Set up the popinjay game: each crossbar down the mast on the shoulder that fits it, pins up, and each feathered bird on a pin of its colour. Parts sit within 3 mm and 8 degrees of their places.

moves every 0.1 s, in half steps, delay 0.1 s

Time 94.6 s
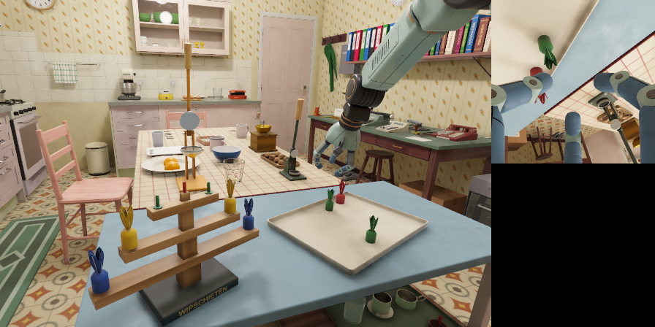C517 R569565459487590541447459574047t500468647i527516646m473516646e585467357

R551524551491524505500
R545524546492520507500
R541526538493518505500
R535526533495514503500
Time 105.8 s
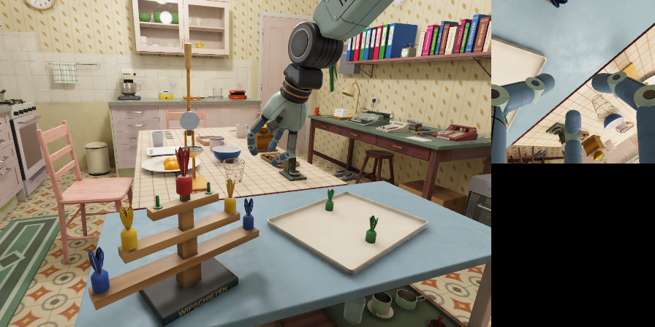C517 R518544412473588539446453570043t500470647i526515647m475515647e573441325

R576540568502528501500
R576540568499528502500
R575538567497526500500
R574538564496526499500
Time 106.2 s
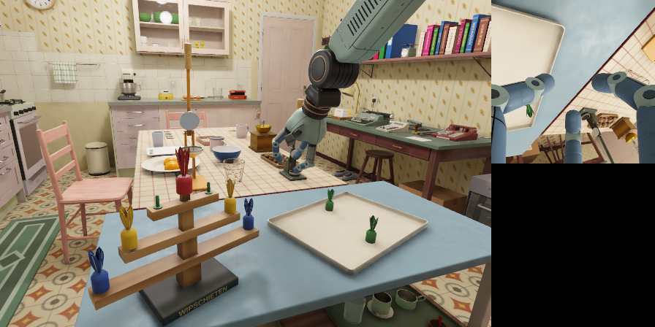C517 R535553427481588544463452579043t500470647i526515647m475515647e574447334

R576540565496526499500
R575540567496524499500
R575540567494524498500
R573542566494522498500
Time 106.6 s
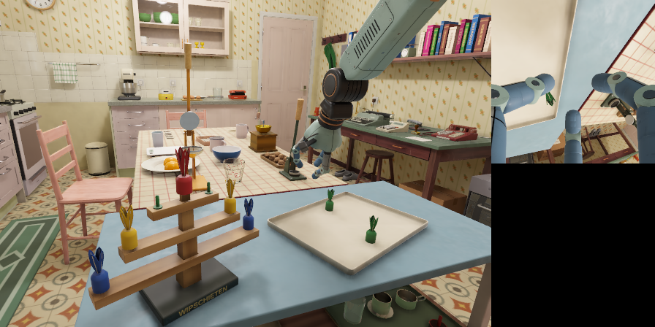C517 R551561441489589544478455587043t500470647i526515647m475515647e577455345

R570546563494520498500
R566548558493518499500
R559550552494516498500
R543546536497512498500
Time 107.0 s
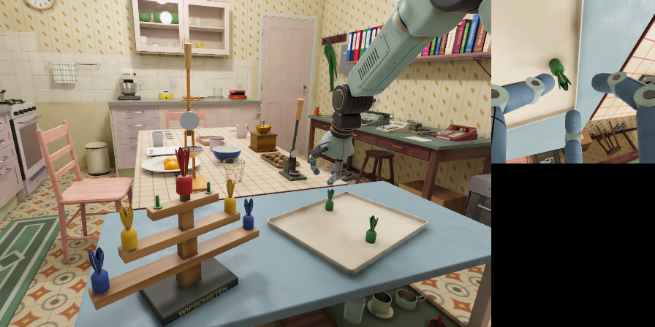C517 R567571455496592539492461592043t500470647i526515647m475515647e581468357

R524538521498508499500
R508520509
R502506501
R500498500502500501500
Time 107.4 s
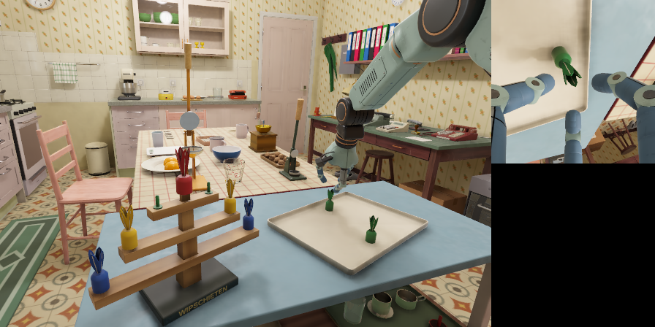C517 R573580460500593537497463593043t500470647i526515647m475515647e582477363

hold
hold
R498516503
R495532506500498500500
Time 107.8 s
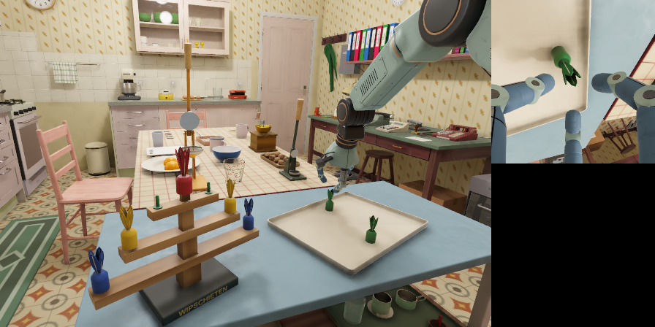C517 R573579461499593538498462593043t500470647i526515647m475515647e582476363

R497546508
R499552507
R501554506500500500500
R499552504t500505500i495497500m505497500
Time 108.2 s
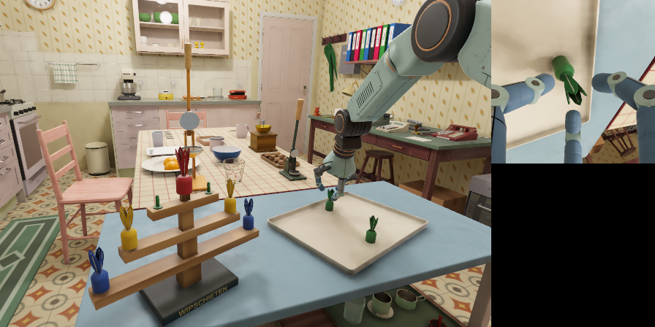C517 R573588462499593538497462593043t500470647i526515647m475515647e582483366

R499544504
R499532504t500505500i495497500m505497500
R500518503t500505500i495497500m505497500
R500510500t500505500i495497500m505497500
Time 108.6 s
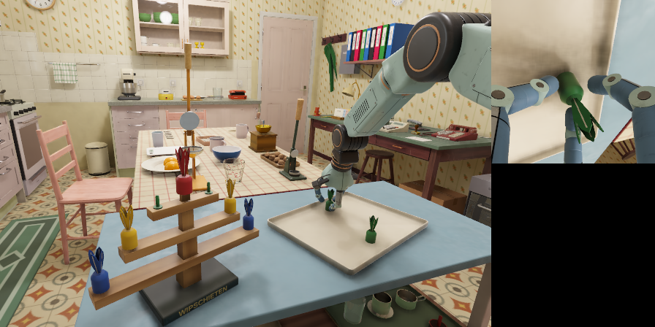C517 R572598463499593538497462593033t500475647i521512647m479512647e582489369

R500504500t500505500i495497500m505497500
Rt500505500i495497500m505497500
Rt500503499i495497498m505497498
R500502500t500508496i488493493m512493493
